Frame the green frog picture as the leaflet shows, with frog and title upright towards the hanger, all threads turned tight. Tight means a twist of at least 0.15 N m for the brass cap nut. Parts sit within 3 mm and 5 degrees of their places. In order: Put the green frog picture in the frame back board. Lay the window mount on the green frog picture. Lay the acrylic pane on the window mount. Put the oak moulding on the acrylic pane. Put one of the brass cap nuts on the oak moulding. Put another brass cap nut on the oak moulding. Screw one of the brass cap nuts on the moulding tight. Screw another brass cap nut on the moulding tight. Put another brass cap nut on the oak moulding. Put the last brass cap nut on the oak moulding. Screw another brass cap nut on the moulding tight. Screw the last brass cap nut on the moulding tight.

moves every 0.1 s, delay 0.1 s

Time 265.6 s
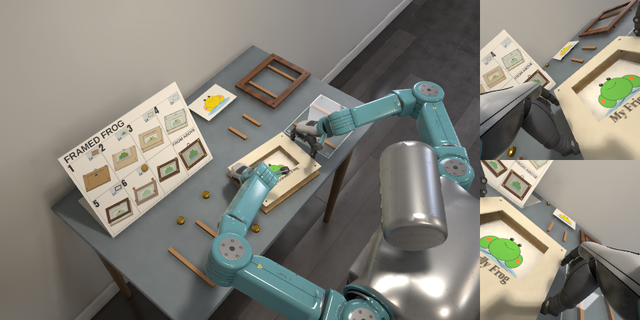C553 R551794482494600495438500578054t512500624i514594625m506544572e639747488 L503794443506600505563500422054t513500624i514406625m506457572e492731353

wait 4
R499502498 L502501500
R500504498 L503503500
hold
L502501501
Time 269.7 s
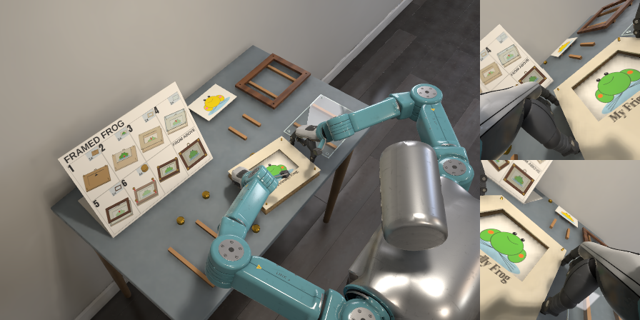C553 R551799481494600495437500578054t512500625i514594625m506544572e640749488 L503799442506600504563499423054t513500624i514405625m506457572e492734353

R499501500 L502500503
L501500502
R498500499
R498500499 L501500501
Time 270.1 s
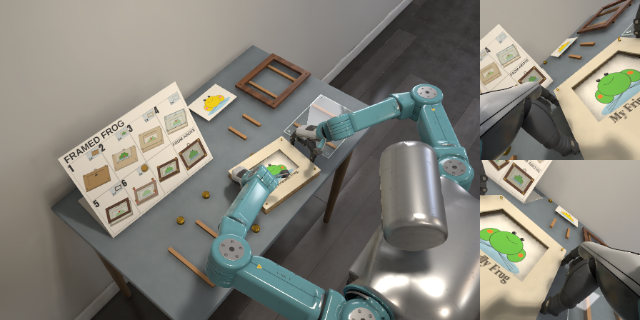C553 R551800482494600495437500578054t512500625i514594625m506544572e640750488 L503799443506600504563499423054t513500624i514406625m506457572e492734354

R498500498 L501500500
R499501497
hold
hold
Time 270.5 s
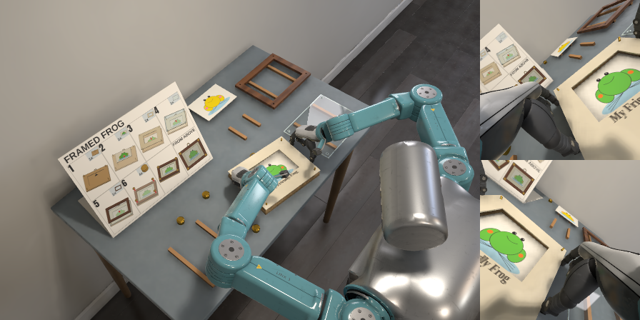C553 R551800481494600495437500578054t512500625i514594625m506544572e640750488 L503799442506600504563499423054t513500624i514406625m506457572e492734353

hold
R499502499 L502502501
R499504499 L502504501
R499505498 L502505501
R499506498 L502505501
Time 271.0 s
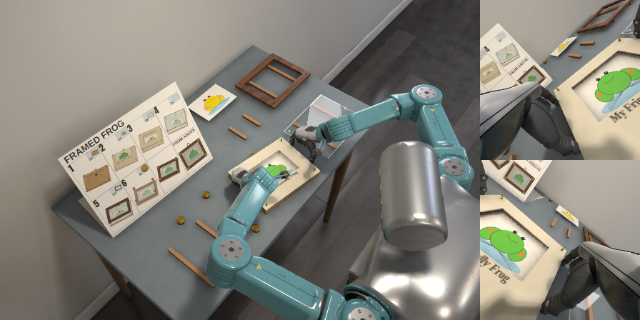C553 R551802481494600495437500578054t512500625i514594625m506544572e640750488 L503801442506600504563499423054t513500624i514406625m506457572e492735353

R499505498 L502504501
R499503499 L502503501i501501500
R500501500t503500500i501500500 L500501500t502501500i501500500
R502501501t503498500i501502500m500500501 L498500499t502502500i501498500m500500501
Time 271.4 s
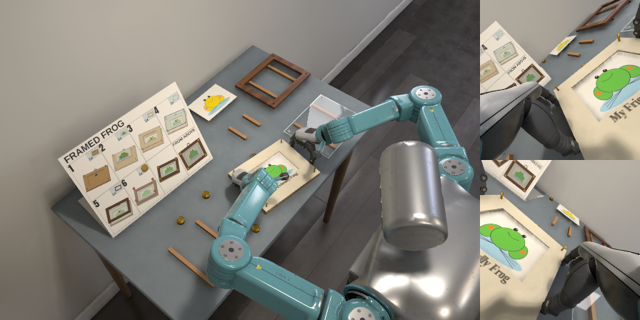C553 R551803482494600495437500578054t512500625i514594625m506544572e640751488 L503802442506600504563499423054t513500624i514406625m506457572e492736353

R503501501t502496500i501503500m500500502 L497500498t502504500i501497500m500500502
R504500502t502496500i501503500 L497499497i500497500
R503495503 L497495497
R502489502 L497489498
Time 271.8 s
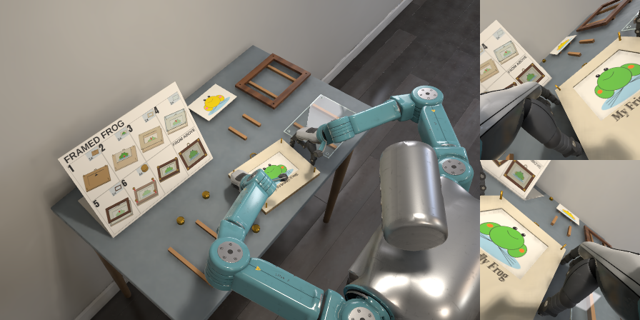C553 R552803482494600495437500578060t515496624i515597625m506544574e642751487 L502802441507600504563499422059t515504624i515402625m506457574e491735352

R502480501 L498480499
R501473501 L499473499
R501473500 L500473499e501483496
R500478500 L500478500e502485498
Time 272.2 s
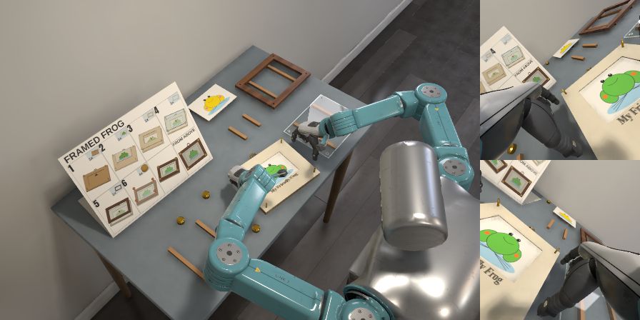C553 R553793483494600495437500578060t515496624i515598625m506544574e642747488 L501792441506600505563499422060t515504624i515402625m506457574e491730350

R500488500 L500488500
L500496500
hold
hold
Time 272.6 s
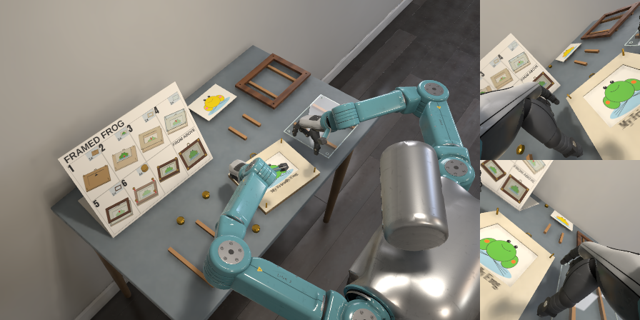C553 R553789483494600495437500578060t515496624i515598625m506544574e642746488 L501788441507600504563499422060t515504624i515402625m506457574e491728350

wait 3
B501496500
B505486500
B510473500
R501501503499500500500 B514461500
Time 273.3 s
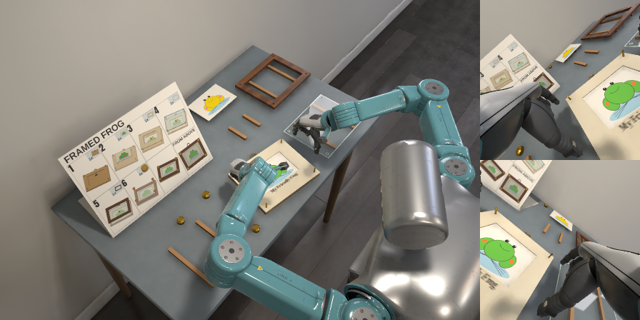C553 R555789488494600495437500578060t515496624i515598625m506544574e644746494 L503788446507600505563499422060t515504624i515402625m506457574e493728356

B517452500
B519447500
B519448501
B517452501
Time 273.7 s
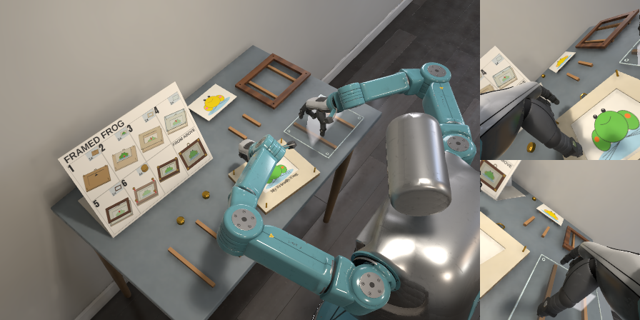C553 R562789509494600494437501578060t515496624i515598625m506544574e652746516 L511788467507600504563499422060t515504624i515402625m506457574e502728379

B514460500
B510472500
B505485500
hold
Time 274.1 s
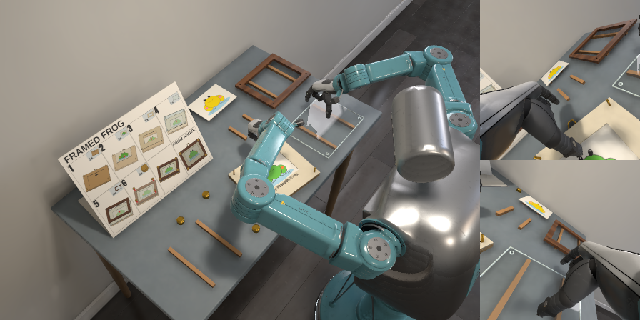C553 R568789525494600494437501578060t515496624i515598625m506544574e657746530 L517788483506600504563499422060t515504624i515402625m506457574e507728392

hold
hold
hold
hold
